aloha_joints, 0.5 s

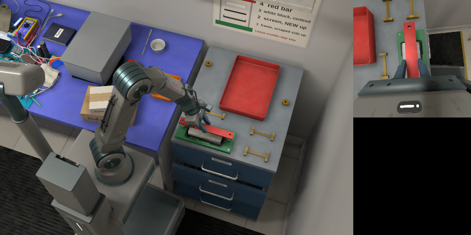R joints 41 18 15 134 -67 29 -63, 378 -267 84, 5 -45 -89, -100 -9 -1, 31. Torso joints 427. Base. Camera -461 -603 1689, 44 25 -86, 43 -90 -4
[0.722, 0.307, 0.254, 2.343, -1.167, 0.508, -1.103, 0.28, 0.427, 0.000, 0.000, 0.000]

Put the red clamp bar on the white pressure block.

[0.709, 0.323, 0.244, 2.347, -1.201, 0.504, -1.069, 0.19, 0.427, 0.000, 0.000, 0.000]
